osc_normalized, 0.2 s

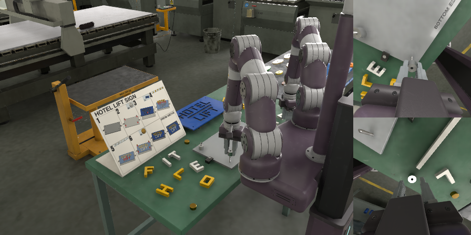R 254 -442 49, 0 0 -100, 71 -71 0, 41. L 294 -5 72, 0 0 -100, -95 -31 0, 22. Base. Camera -315 935 871, 61 -62 -49, -73 -68 -4

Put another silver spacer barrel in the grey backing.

[0.008, 0.009, -0.115, 0.000, 0.000, 0.000, 0.12, 0.005, 0.003, -0.066, 0.000, 0.000, 0.000, 0.97, 0.000, 0.000, 0.000]
